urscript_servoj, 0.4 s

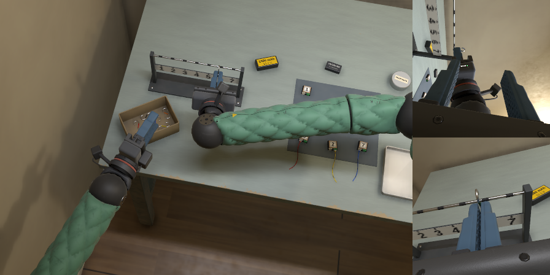R joints 62 29 -89 98 -7 -98 -77, 875 -119 167, 82 -48 -30, -51 -86 -1, 2. L joints 34 49 -56 110 48 1 91, 780 102 229, 63 -77 0, -6 -4 100, 53. Torso joints 818. Camera 215 231 1393, 37 -18 -91, -39 -92 3
servoj([1.0774, 0.5053, -1.5618, 1.7051, -0.1294, -1.7065, -1.3374]) # right
rq_move(250) # right
servoj([0.5902, 0.8481, -0.9837, 1.9173, 0.8353, 0.0180, 1.5954]) # left
rq_move(133) # left
set_torso([0.818])

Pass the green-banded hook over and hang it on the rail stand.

servoj([1.0728, 0.4981, -1.5551, 1.6947, -0.1232, -1.7313, -1.3344]) # right
rq_move(255) # right
